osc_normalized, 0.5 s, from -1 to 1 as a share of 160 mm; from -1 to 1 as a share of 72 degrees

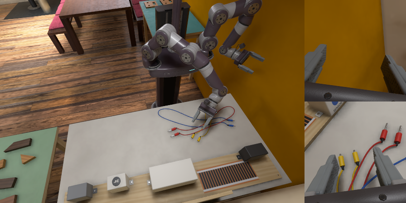R 504 -5 100, 47 -62 -63, -79 -61 1, 60. L 278 436 259, 85 52 -7, 45 -80 -40, 94. Base. Camera 877 -330 897, -60 9 -79, 21 98 -5

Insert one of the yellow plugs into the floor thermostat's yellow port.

[0.107, 0.004, -0.119, -0.002, -0.001, 0.028, 0.06, 0.000, 0.000, 0.000, 0.000, 0.000, 0.000, -1.00, 0.000, 0.000, 0.000]
